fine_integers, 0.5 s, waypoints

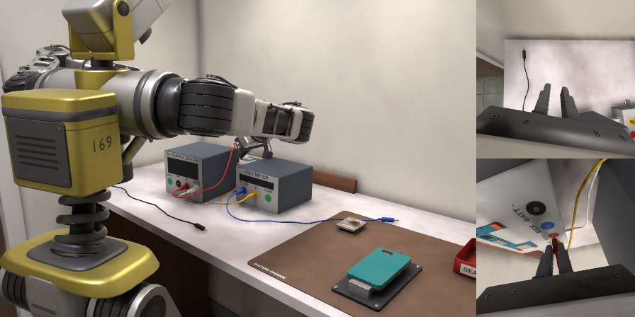R 638 -10 86, 29 66 -69, -92 40 -1, 11. L 450 233 160, 28 41 -87, 82 -57 0, 21. Base. Camera -564 -571 435, 87 41 -26, 43 -90 0
63819,-962,8614,-13269,20118,5552,1054,45020,23252,15967,-24956,-13145,-6662,2056,0,0,0

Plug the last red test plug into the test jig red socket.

63729,-968,6501,-13262,20178,5636,0,45029,23267,15947,-24957,-13145,-6657,2056,-6,-5,-2
